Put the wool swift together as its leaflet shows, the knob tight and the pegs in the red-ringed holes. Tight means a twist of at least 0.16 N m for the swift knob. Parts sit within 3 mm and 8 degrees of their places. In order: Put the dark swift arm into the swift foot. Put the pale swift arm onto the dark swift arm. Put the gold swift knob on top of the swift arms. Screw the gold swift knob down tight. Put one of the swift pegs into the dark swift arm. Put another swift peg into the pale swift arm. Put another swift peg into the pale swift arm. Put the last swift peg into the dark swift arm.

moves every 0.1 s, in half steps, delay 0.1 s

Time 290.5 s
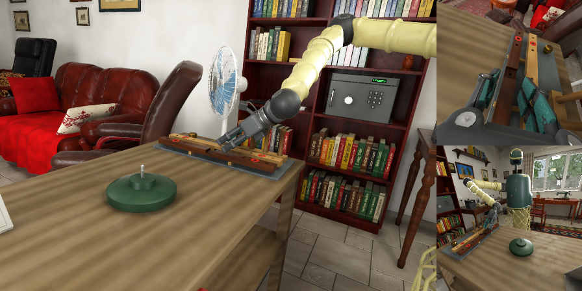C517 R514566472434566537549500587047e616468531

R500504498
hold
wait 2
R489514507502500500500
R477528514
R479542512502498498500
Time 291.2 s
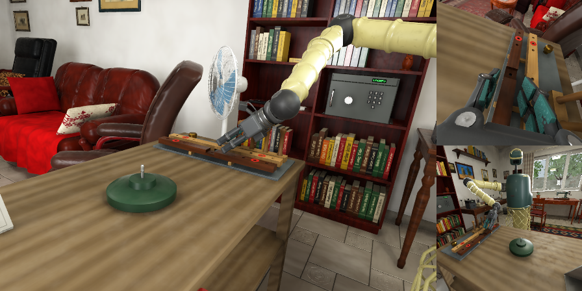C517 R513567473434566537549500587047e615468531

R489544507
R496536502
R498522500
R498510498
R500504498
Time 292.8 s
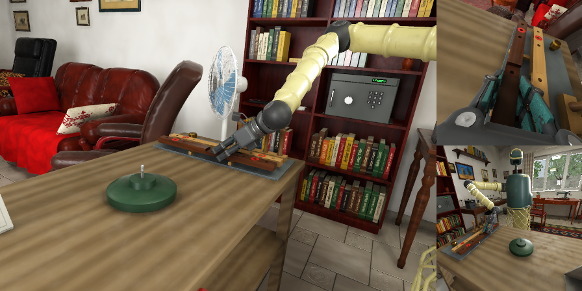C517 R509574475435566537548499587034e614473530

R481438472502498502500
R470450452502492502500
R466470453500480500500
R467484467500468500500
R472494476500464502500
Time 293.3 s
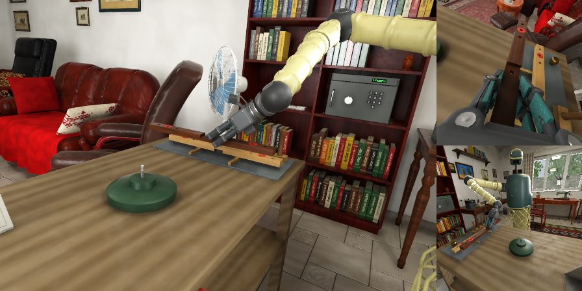C517 R504560467432566533542498591034e611464527

R470496477498462502500
R470498475498462500500
R472496474500462500500
R472494476500462500500
R470496477498462500500e497472490
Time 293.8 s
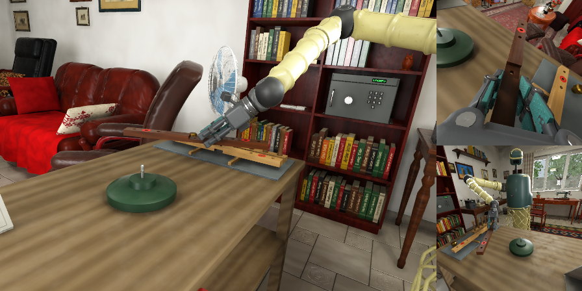C517 R496558460425566507508498600034e613461528

R470496477498464500500
R472496474500462502500
R472496476500462500500
R472496476498464500500
R470494475498464500500
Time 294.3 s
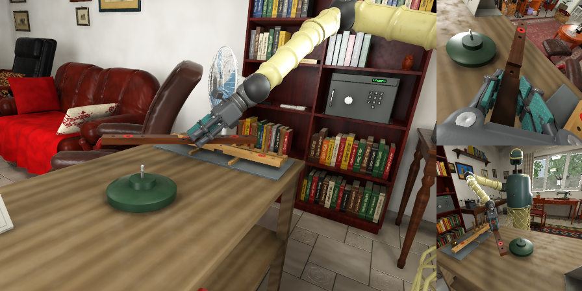C517 R488557453428566480473499596034e610453523

R472496474500462500500
R472494476500462500500
R472494476500464500500
R472494476500464500500
R472496476500464500500
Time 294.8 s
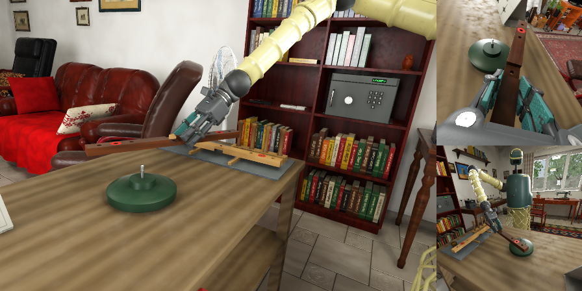C517 R480555446439566455441500580034e599440506

R470498477500466500500
R470496477500468500500
R472498474500472500500
R469500471500478502500
R465506469498486502500
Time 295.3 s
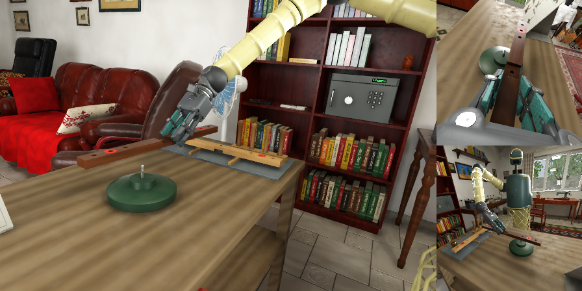C517 R472554440457566438418500557034e588441490

R463506469498492502500
R467506471
R472506474
R480504484
R489504489
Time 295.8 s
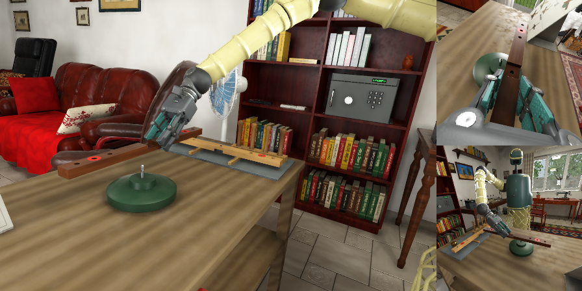C517 R463555432462566435414500551034e581448481

hold
hold
R500500500
hold
hold
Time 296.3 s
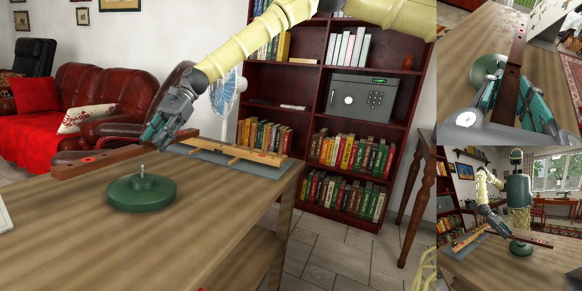C517 R461556431461566435414500551034e580449480

hold
R505500486
R507502469
R510502451
R513502439500498502500
R511506447
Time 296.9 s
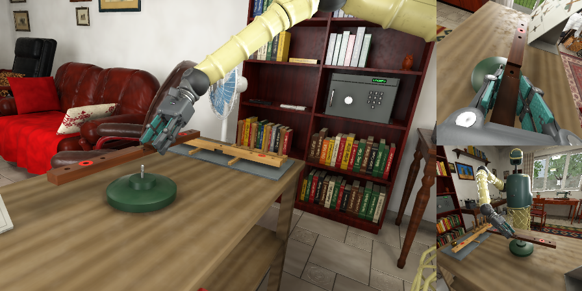C517 R463556425461566435414500551034e580448478

R507512465
R505514486
R502514496
hold
hold
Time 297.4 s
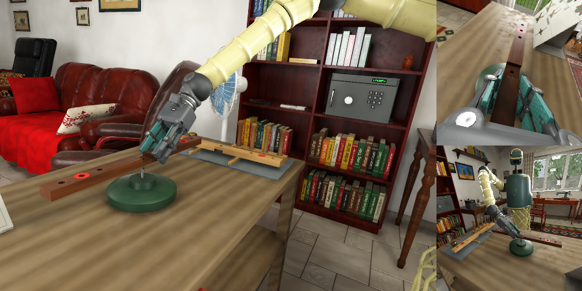C517 R464559416461566435414499550034e579448476

hold
R500502498
R500504498
R500508500
R500510500
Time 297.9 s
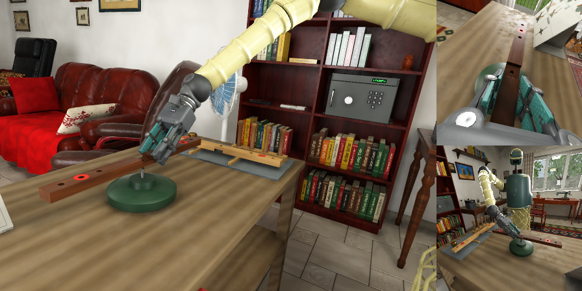C517 R464559416461566435414499550034e578449476

R500512500
R502512500
R502512500
R500512500
R500512500
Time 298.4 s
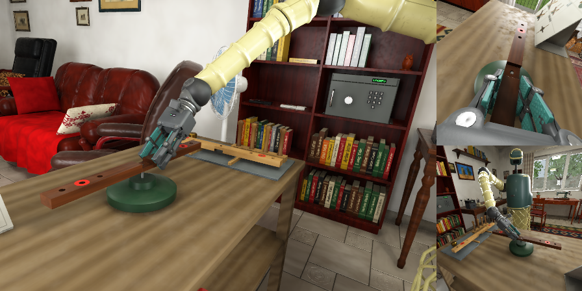C517 R464562416461566435414499550034e578451476

R500512498
R500512500
R502512500
R500514500
R500512500
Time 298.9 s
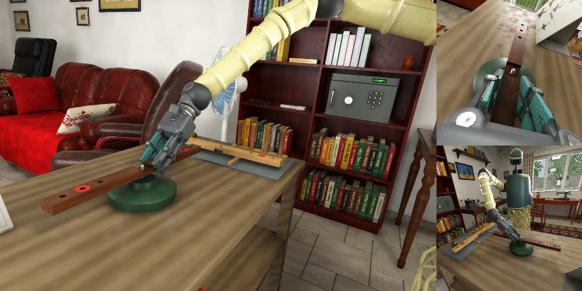C517 R464565416461566435414499550034e577453477

R500512500
R500510500
R500512500
R502510500
R502506498
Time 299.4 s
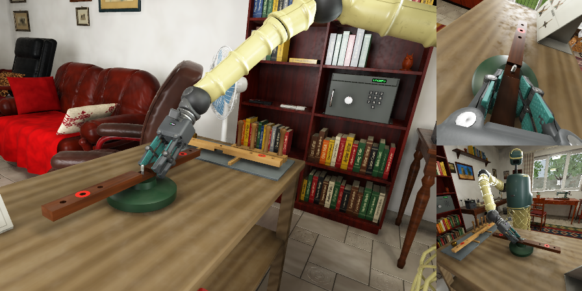C517 R464568416461566435414499550034e577456477

hold
hold
R500502500
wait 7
R500502500500500500514
hold
hold
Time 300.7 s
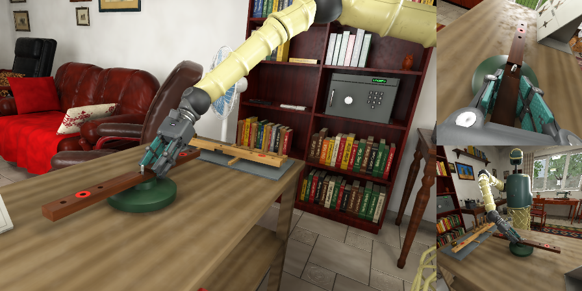C517 R464568416461565435414499550035e577456477

hold
hold
hold
R502486502
R507468507
R512444517500504500500
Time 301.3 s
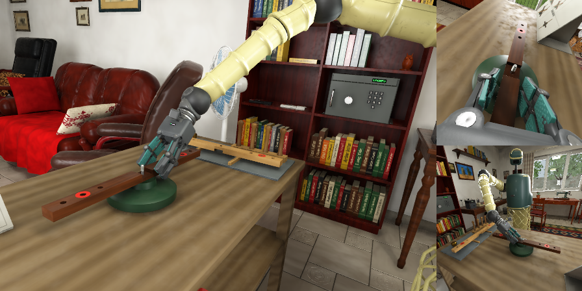C517 R464567417461565435414499550048e577455477

R518430526500508500500
R525444536500516500500
R532472541500524500500
R536492547500532500500
R539500551500536498500
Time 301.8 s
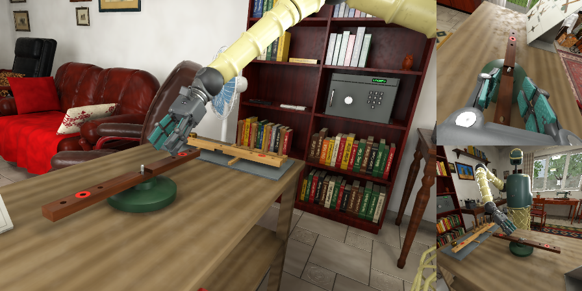C517 R470554424454565440420499560048e585441485

R542504548500538498500
R540504549500538500500
R540504549500536500500
R540504549500536500500
R540504549500538500500
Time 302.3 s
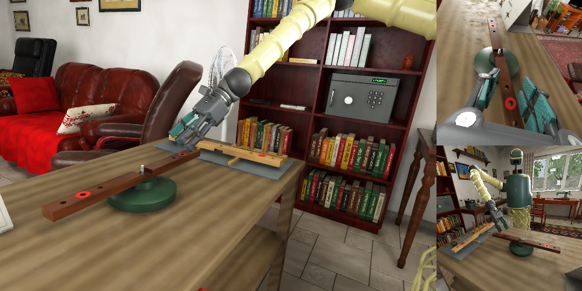C517 R481554438436566460446499584048e599443507

R540504549500538500500e555550575
R538504549500538500500
R540504549500538500500
R540504549500538500500
R540504549500538500500
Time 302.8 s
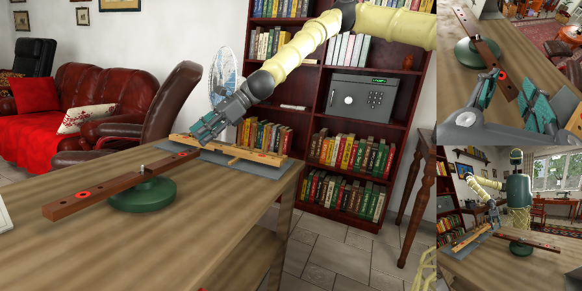C517 R492554452426566485479499598048e614456527

R538504549500538500500
R538504547500536500500
R540504549500538498500
R540504549500538498500
R540504547500538500500
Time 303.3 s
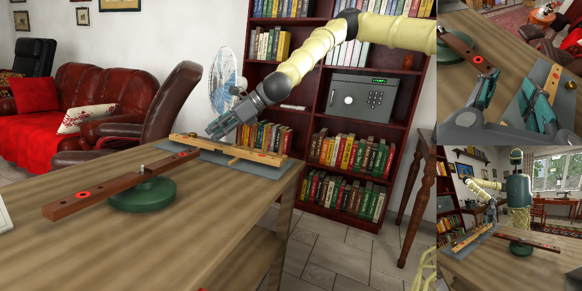C517 R503554465426566511514500599048e622462534

R540506549502538500500
R540510547502534498500
R538516543500528498500
R534526539500518500500
R529532538502510500500
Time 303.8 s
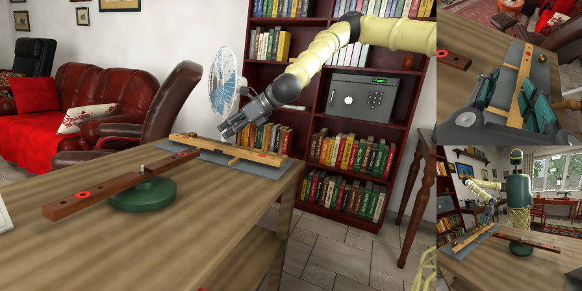C517 R514556478433566533544500590048e626464538

R525532532502506500500
R520528522500502500500
R515524515
R509516509
R504508504
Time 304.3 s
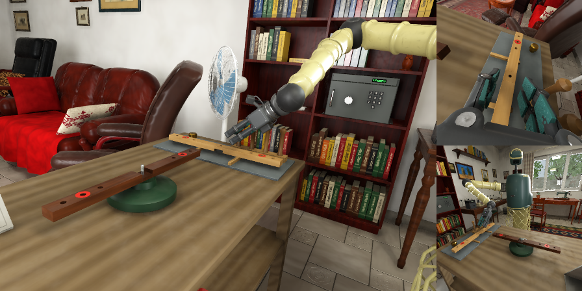C517 R521563486434566537549500587048e631469541

hold
hold
hold
hold
R490520503
R482538506498500500500
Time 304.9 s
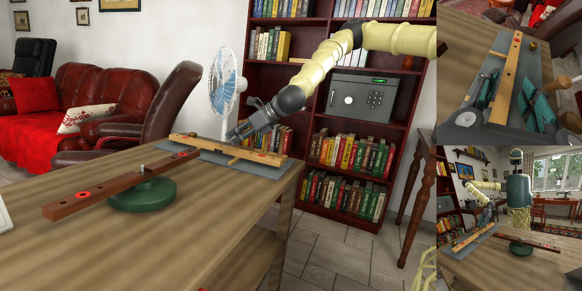C517 R521564487434566537549500587048e632469542

R484548505
R490546505
R496536502
R498522500
R500512500
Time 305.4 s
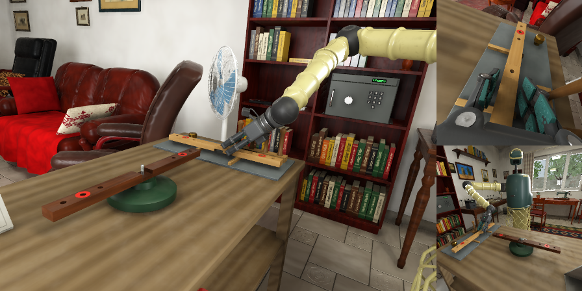C517 R518574488434566536549501587048e629476541

hold
R500502500
R500502498500500500460
R500502498500500500460
R500500500500500500460
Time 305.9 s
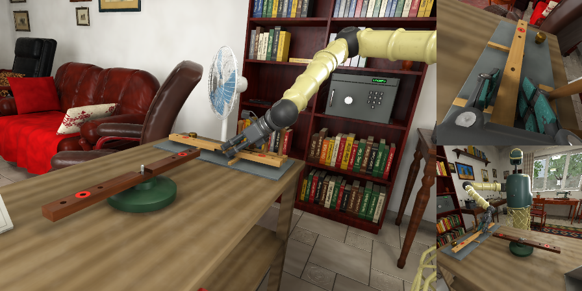C517 R518575488434566536549501587046e628477541

R500500500500500500490
R500502500500500500490
R500502498500500500490
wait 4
R500490500
R500476500
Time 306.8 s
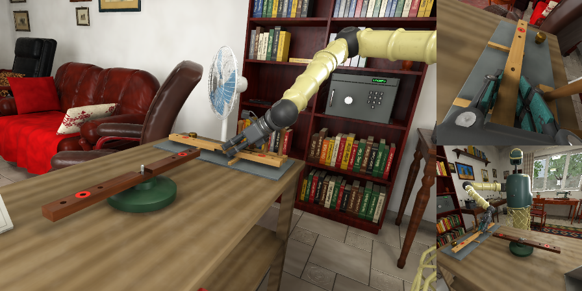C517 R518575488434566536549501587034e628477541

R498454498
R495438490
R481436466
R466446439
R455466420
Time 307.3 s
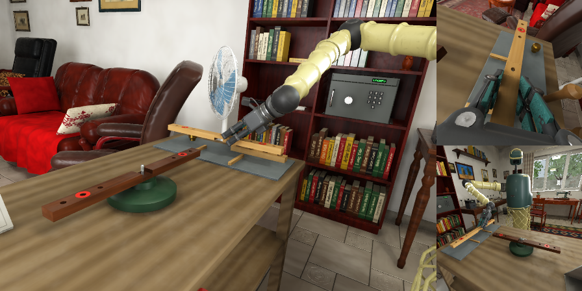C517 R516563485434567535549501587034e628469540

R450482408502502502500
R449494404
R447494402
R447492404
R449492404
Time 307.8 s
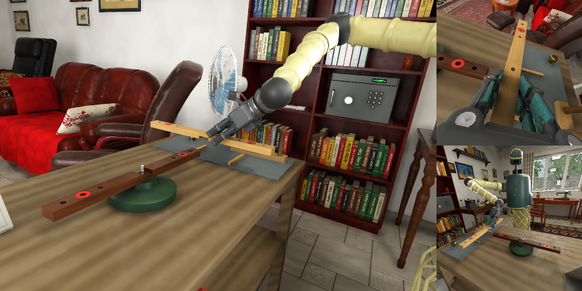C517 R505558464435566537550501587034e608468524

R449494404502500502500
R449494404
R447492404
R449492404500500502500
R450492406
